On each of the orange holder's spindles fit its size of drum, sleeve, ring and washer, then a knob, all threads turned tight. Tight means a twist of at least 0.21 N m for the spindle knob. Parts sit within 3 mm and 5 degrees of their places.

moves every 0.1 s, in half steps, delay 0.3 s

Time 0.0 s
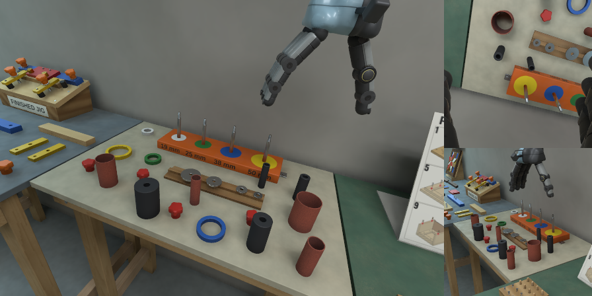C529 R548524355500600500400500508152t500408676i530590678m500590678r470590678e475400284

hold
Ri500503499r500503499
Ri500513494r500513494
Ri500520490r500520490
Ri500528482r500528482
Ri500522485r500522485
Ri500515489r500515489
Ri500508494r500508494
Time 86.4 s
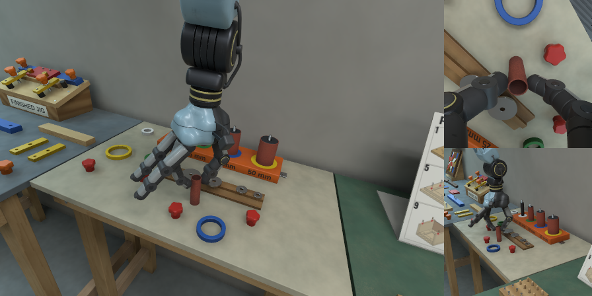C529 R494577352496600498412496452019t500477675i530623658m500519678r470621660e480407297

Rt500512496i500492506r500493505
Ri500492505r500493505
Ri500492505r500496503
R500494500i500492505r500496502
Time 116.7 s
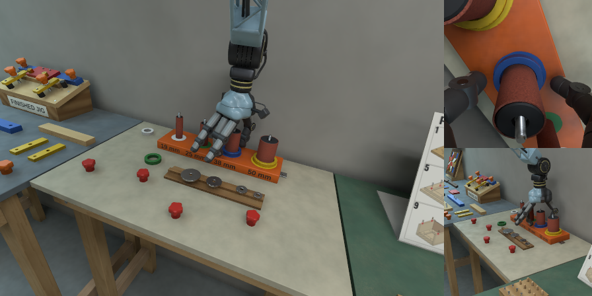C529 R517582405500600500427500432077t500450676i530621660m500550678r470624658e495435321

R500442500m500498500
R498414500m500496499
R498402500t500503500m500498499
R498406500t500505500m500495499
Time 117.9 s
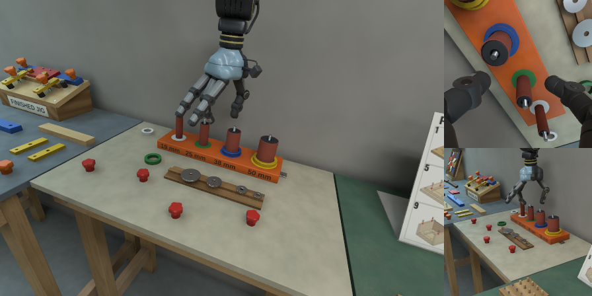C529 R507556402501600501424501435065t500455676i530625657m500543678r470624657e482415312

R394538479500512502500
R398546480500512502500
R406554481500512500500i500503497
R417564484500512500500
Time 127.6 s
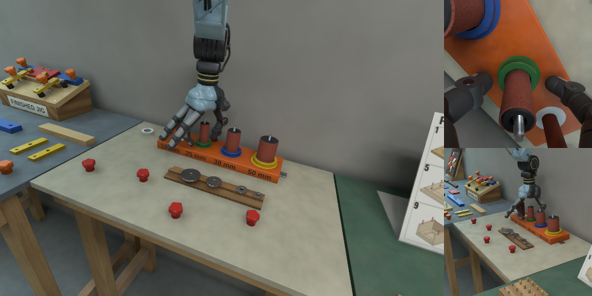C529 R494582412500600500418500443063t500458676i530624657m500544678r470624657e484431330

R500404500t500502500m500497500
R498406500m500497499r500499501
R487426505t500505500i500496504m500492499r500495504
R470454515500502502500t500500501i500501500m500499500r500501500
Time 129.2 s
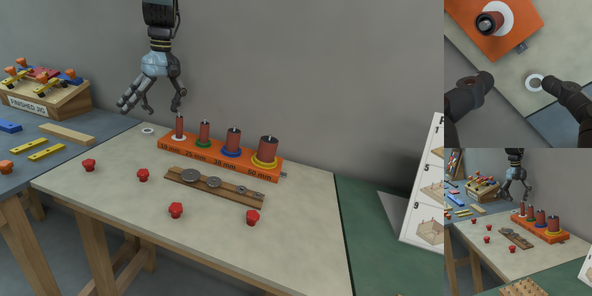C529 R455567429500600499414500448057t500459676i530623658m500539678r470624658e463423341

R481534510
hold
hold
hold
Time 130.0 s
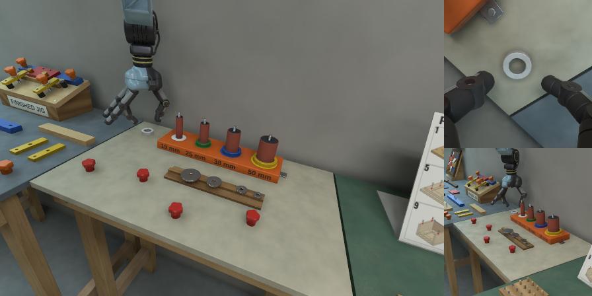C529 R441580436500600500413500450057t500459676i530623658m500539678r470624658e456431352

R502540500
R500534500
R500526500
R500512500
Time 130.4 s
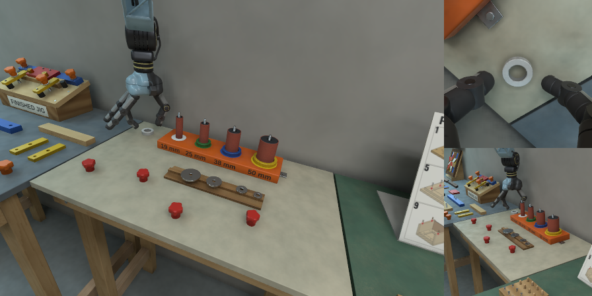C529 R441585435500600500413500450057t500459676i530623658m500539678r470624658e457433354

hold
Rm500499501
Rt500504500i500502498m500497501
Rt500507500m500494501
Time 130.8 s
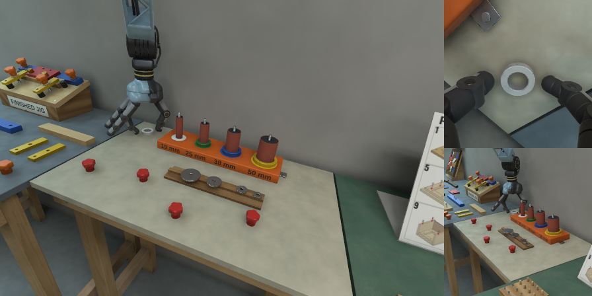C529 R441589435500600500413500450056t500459676i530623658m500539677r470624658e457436356

Rt500510500m500491500
Rt500512500i500502498m500488500
Rt500505500m500488500
Rt500505500m500495500
Rt500502499m500498499
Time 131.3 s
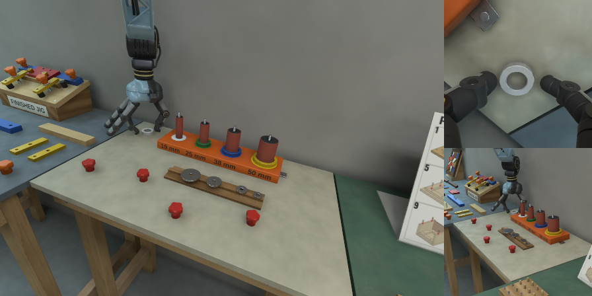C529 R441589435500600500413500450049t500464676i530622659m500536678r470624658e457436356

Rt500506498i500500499m500494498r500498501
Rt500509498i500496503m500489497r500494505
Rt500508498i500493506r500491508
Rt500508498i500493505r500492506
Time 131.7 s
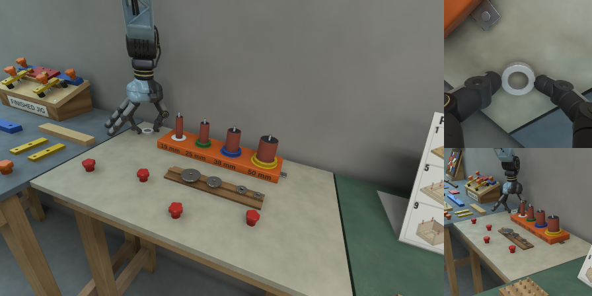C529 R441589435500600500413500450039t500468676i530622660m500530678r470624658e457436356

R500504498500500500500t500508498i500495504m500489497r500494504
Ri500496503r500495504
Ri500494504r500493504
Ri500497502r500493504
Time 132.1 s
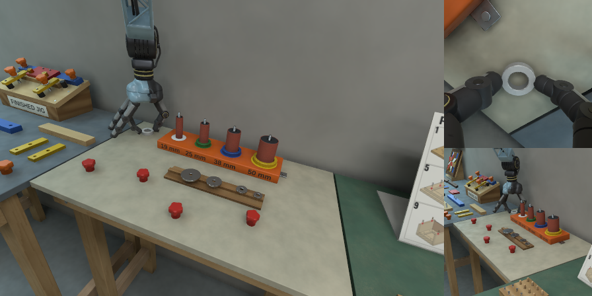C529 R441589435500600500413500450037t500469676i530613666m500529678r470614666e457436356

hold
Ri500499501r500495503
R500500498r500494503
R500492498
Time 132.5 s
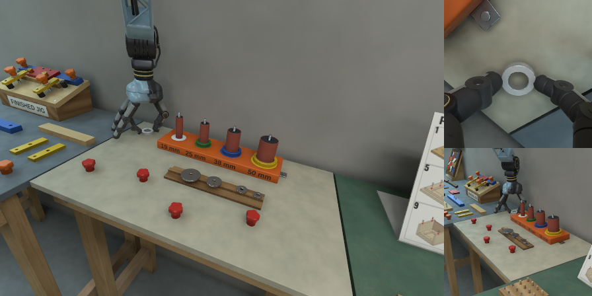C529 R441589435500600500413500450037t500469676i530607671m500529677r470604672e457436356

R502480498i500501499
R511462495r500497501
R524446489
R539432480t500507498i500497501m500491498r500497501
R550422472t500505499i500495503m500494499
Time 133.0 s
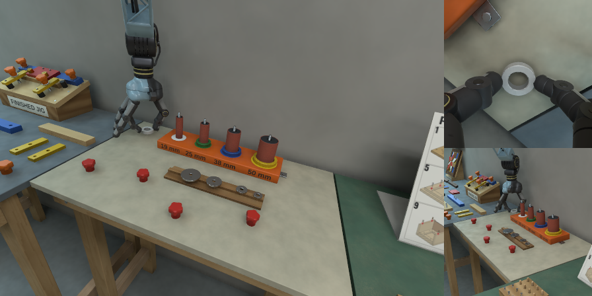C529 R441587435500600500413500450037t500469676i530606671m500529677r470598675e457435355

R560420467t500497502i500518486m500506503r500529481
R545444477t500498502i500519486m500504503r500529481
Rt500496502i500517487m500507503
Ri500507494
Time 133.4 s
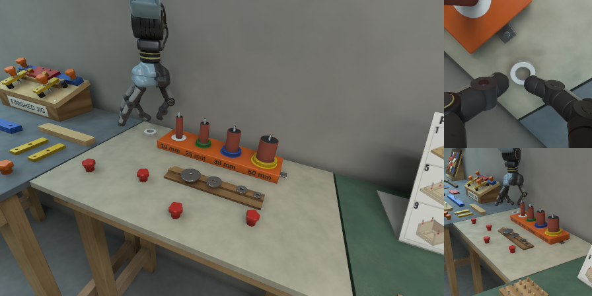C529 R450573430500600501413501450016t500478674i530604672m500517675r470596676e460427347

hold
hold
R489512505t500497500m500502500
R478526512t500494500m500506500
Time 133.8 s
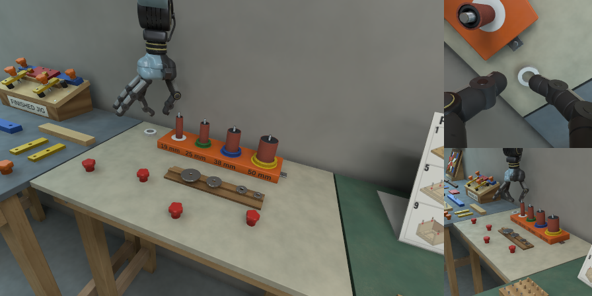C529 R454568429500600500413500450026t500474676i530624658m500524678r470624658e462422341

R463542520500502500500t500491500m500509500
R459548523t500489500m500511500
R461544522500502500500t500490500m500510500
R470532517500502500500
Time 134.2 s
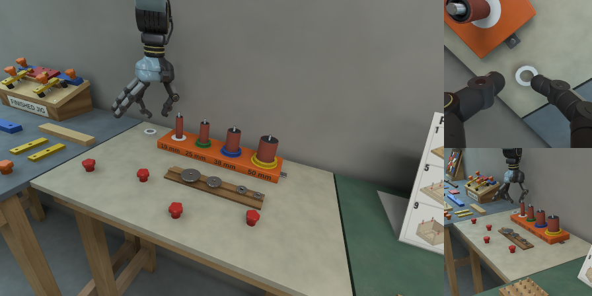C529 R451571430500600500413500450033t500471676i530624657m500527678r470624657e461424343

R485516508
R494506503m500501500
hold
hold
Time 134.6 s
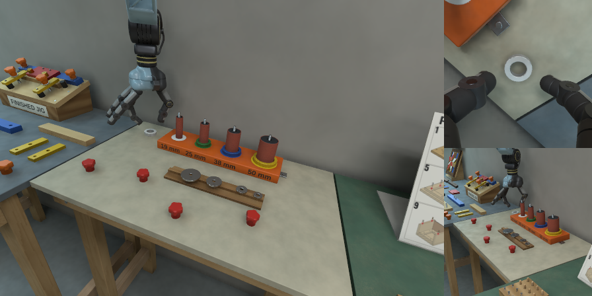C529 R444579434500600500412500452054t500461676i530624657m500538678r470624657e458430350

R502514500
R502528500
R502540500
R500538500
R500532498
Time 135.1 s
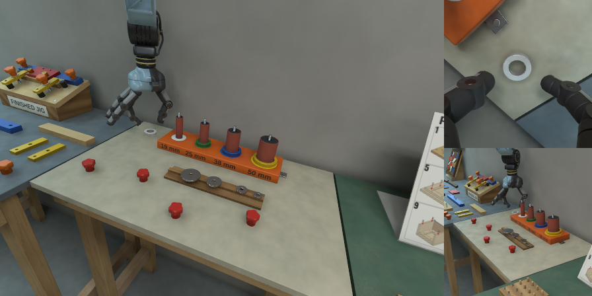C529 R444580434500600500412500452055t500460676i530624657m500538678r470624657e458431351

R500526500
R500514500
hold
Rt500504500m500497500
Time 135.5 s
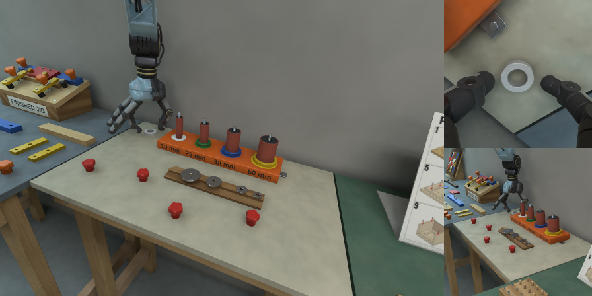C529 R444587434500600500412500452055t500460676i530624657m500538678r470624657e458435355

Rt500507500m500494500
Rt500510500m500490500
Rt500512500m500489500
Rt500501500m500498501
Rt500504499i500498501m500496499r500499501
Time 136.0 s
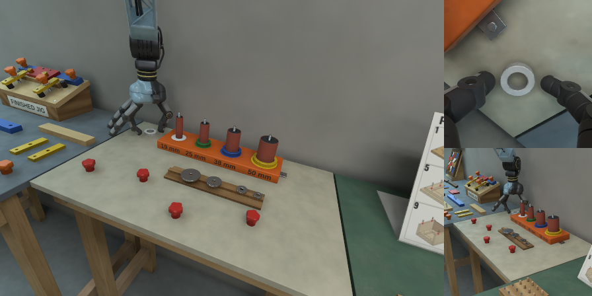C529 R444589434500600500412500452053t500461676i530624657m500537678r470624657e458436355

Rt500506498i500493506m500492498r500494505
Rt500509498i500493506m500490497r500493506
Ri500492506r500492506
Ri500492506r500492506
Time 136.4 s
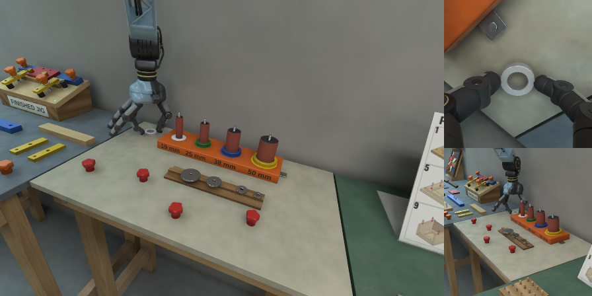C529 R444589434500600500412500452039t500467676i530623658m500529677r470624657e458436355

Ri500492506m500490498r500492506
Rt500508498i500492505r500492505
Ri500492505r500492505
R498502500i500492505r500492505
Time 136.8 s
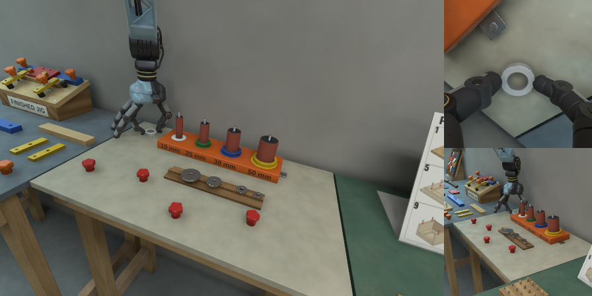C529 R444589434500600500412501452037t500468676i530614666m500528677r470615665e458436355

R498494500i500492505r500492505
R500482498i500492504r500492505
R507460495i500494503r500492504
R515442492
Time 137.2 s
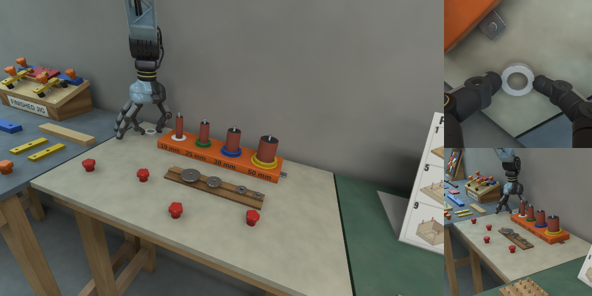C529 R444589434500600500412500452036t500468676i530605672m500528677r470605671e458436355

R528426485i500496502
R543416477500498500500r500497501
R554412470
R562416467
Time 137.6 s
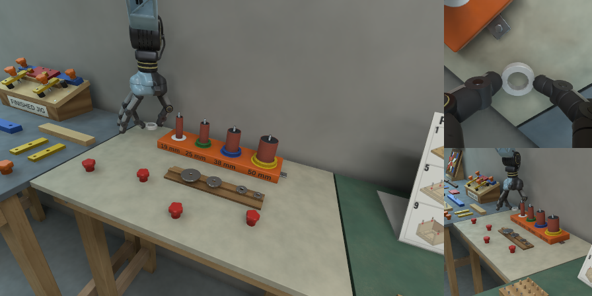C529 R446581433500600500412500452036t500469676i530598675m500528678r470597675e458431352

R567422466
R571430462498498502500
R569444462
R562464467
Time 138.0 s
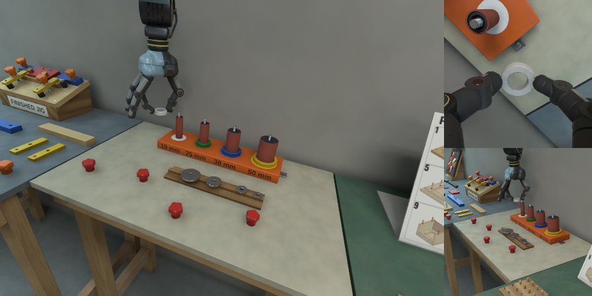C529 R457564427500600501413501451036t500469676i530595677m500528678r470594676e462421339

R545492477
R528514487
R513518493
hold
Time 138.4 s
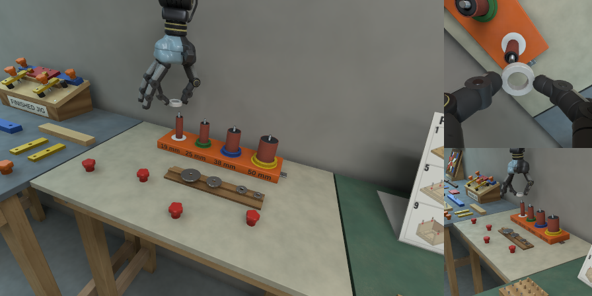C529 R470554420500600500413500450036t500469676i530595677m500528678r470594676e467414328

hold
hold
hold
R500510502
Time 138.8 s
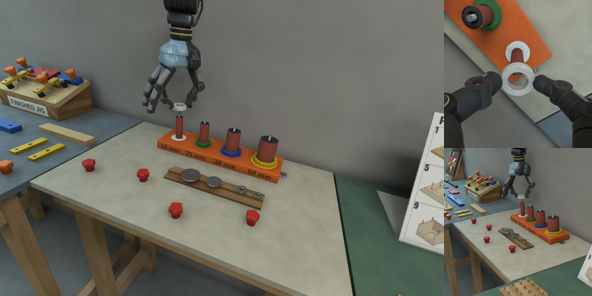C529 R473556419500600500413500450036t500469676i530595677m500528678r470594676e469415327

R498520502
R500528502
R500528502
R500524500
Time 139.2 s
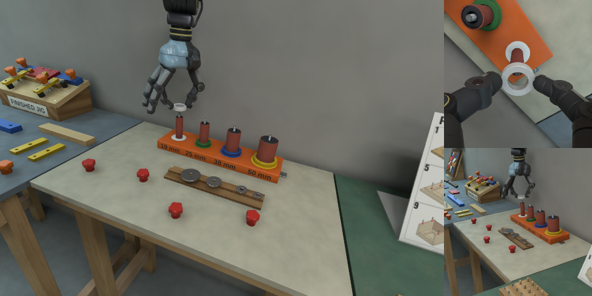C529 R473557419500600500413500450036t500469676i530595677m500528678r470594676e469416328

R500522500
R500518500
R500516500
hold
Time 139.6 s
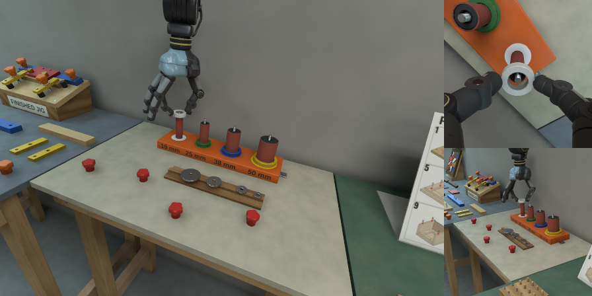C529 R473563419500600500413500450036t500469676i530595677m500528678r470594676e470418330

hold
hold
hold
hold
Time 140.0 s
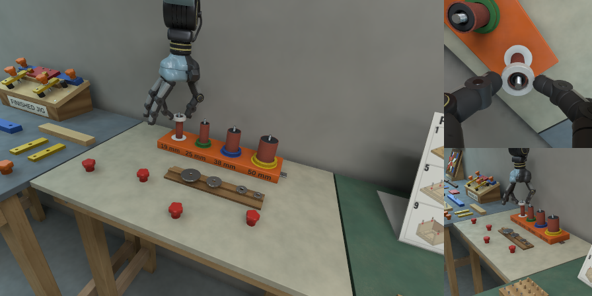C529 R473565420500600500413500450036t500469676i530595677m500528678r470594676e470420332

R500516500
R500534500
R500554500
R500560500
R500556498
R500546500
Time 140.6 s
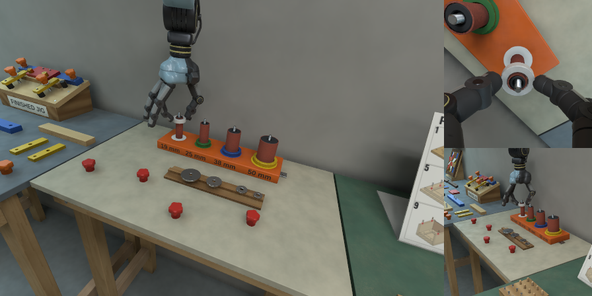C529 R473568420500600500413500450036t500469676i530595677m500528678r470594676e471421333

R500532500
R500520500t500506499m500492498
Rt500502499m500497499
Rt500499500m500501500
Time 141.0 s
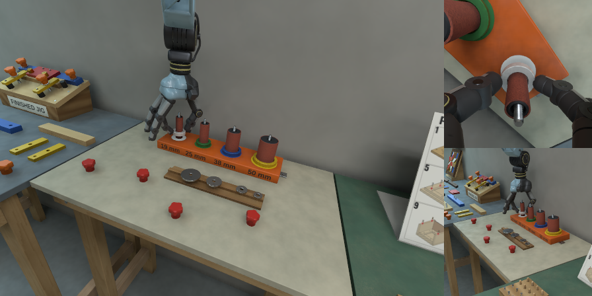C529 R473579419499600500413499450036t500469676i530595677m500528678r470594676e473427338

hold
Rt500499500m500501500
Rt500498500m500501500
Rt500496500m500503500
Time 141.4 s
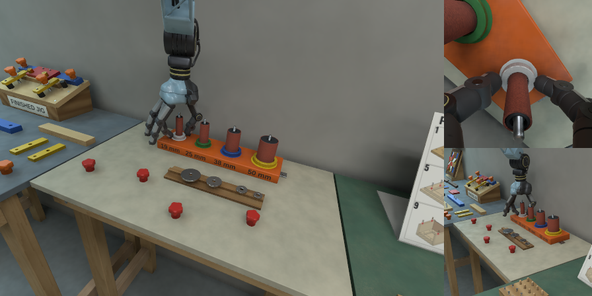C529 R473582420500600500413500450039t500468676i530595677m500530678r470594676e473428339

Rt500492500i500510495m500507500r500510495
Rt500491500i500517491m500508500r500517491
Rt500492500i500521487m500508500r500517491
Rt500498500i500519487m500506500r500516490
Rr500514489
Rt500502500i500509493r500512491
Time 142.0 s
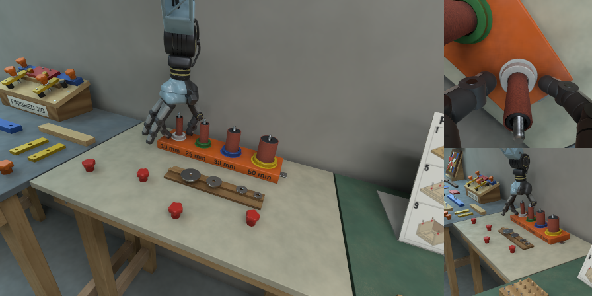C529 R473582419500600500413500450053t500461676i530606671m500536678r470606671e473428339

hold
Ri500503497m500500501r500504497
Rm500499501r500501499
Rm500498501
